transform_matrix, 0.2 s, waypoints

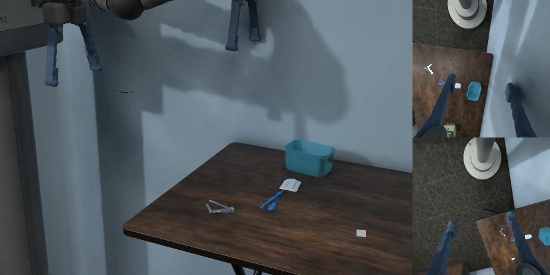R 426 -105 316, 3 3 -100, -4 100 3, 124. L 571 370 325, 0 0 -100, -12 99 0, 124. Camera 1487 -1040 678, -56 75 -35, 80 59 0
right matrix: -0.998 -0.045 0.033 0.426 -0.044 0.999 0.030 -0.105 -0.034 0.029 -0.999 0.316; gripper: 0.124
left matrix: -0.993 -0.120 0.000 0.571 -0.120 0.993 0.001 0.370 0.000 0.000 -1.000 0.325; gripper: 0.124

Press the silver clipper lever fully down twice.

right matrix: -0.985 0.124 0.119 0.487 0.136 0.985 0.103 -0.080 -0.105 0.118 -0.987 0.280; gripper: 0.112
left matrix: -0.993 -0.120 0.000 0.571 -0.120 0.993 0.000 0.370 0.000 0.000 -1.000 0.325
